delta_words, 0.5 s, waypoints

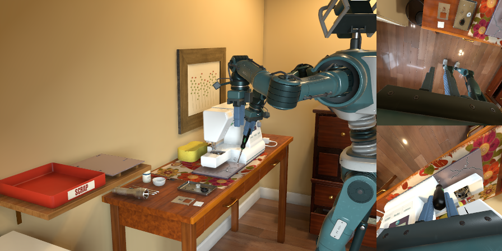R 286 434 1835, -24 95 18, -72 -5 -69, 25. L 180 284 1357, 0 100 0, 51 0 86, 23. Base. Camera 1382, 0 21 98, 100 2 0

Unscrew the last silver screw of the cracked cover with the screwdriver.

R up 1 tipnear 15 cw 58 tipleft 11 close 25 L right 0 B500500500
